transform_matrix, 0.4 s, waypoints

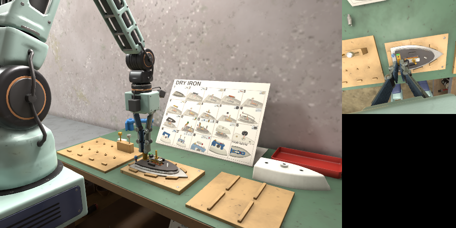R 417 65 918, 0 0 -100, 16 -99 0, 7. Base. Camera -108 -480 1204, 75 62 -23, 63 -78 -2
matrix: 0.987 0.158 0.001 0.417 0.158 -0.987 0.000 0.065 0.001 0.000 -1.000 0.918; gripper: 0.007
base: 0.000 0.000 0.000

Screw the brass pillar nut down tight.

matrix: 0.814 -0.581 0.000 0.417 -0.581 -0.814 0.000 0.065 0.000 0.000 -1.000 0.918; gripper: 0.022
